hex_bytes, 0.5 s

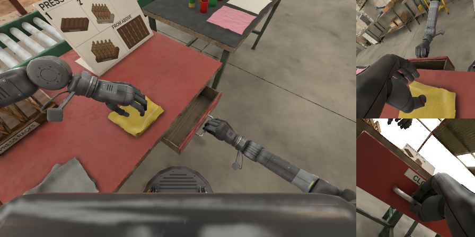R 137 614 263, -66 58 49, -47 -82 33, 0, tips 15 43 123, 21 52 124, 3 51 123, -12 54 121, -28 56 110. L -150 403 229, 17 98 1, -98 18 -5, 39, tips 15 -20 124, 21 -74 125, 4 -74 125, -13 -74 122, -27 -76 109. Base. Head 0 57. Camera 1307, 0 89 46, 100 0 0

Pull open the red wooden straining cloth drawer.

7FB6ED677800800800FFF8008008008008008008008008008008008008008008008048007FF800800800985800800800800800800800800800800800800800800800800800800800800
